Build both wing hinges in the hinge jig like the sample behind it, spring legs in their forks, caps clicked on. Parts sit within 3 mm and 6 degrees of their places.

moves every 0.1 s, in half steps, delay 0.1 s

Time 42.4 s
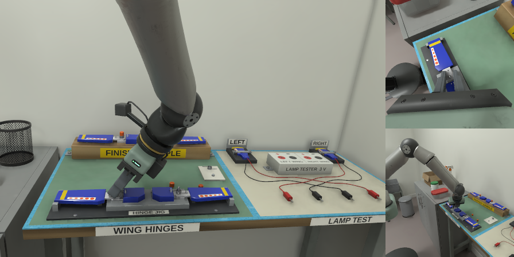C518 R468581386446584509516500599016e475469321

hold
hold
R501484502500502500500
R507468505499508498500
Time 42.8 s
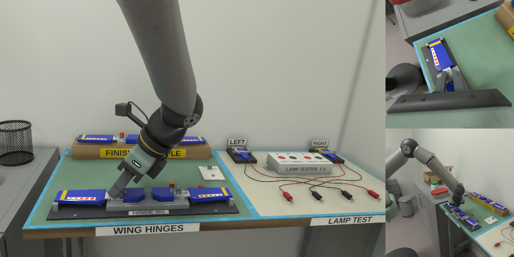C518 R468580387446584509516500599015e475468321

R529466517498528496500
R554478531497548495507
R569488539498558492500
R571496538498560492500
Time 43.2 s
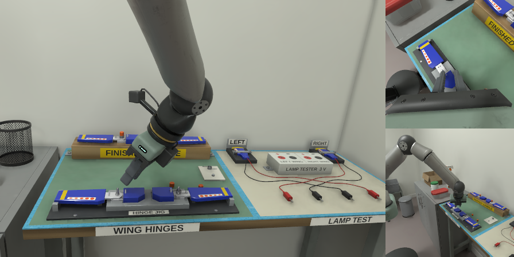C518 R479575392455586523546500589022e474465318

R571500538499560494500
R574502539500562496500
R572502540504560498500
R572500540508560503500
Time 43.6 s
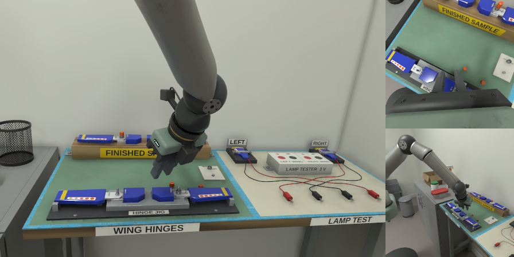C518 R494575401472587541581499559022e474465319

R574498539512560505500e521510496
R573500537512560505500e520512499
R566504534509554504500e513514503
R554508527508544503500e510516506
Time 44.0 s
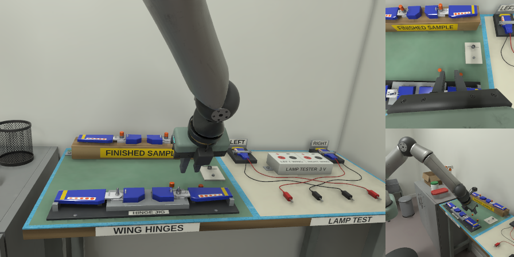C518 R508575408488583554597499523022e476467319

R533516517505528502500
R514520506503512501500
R504512503
hold
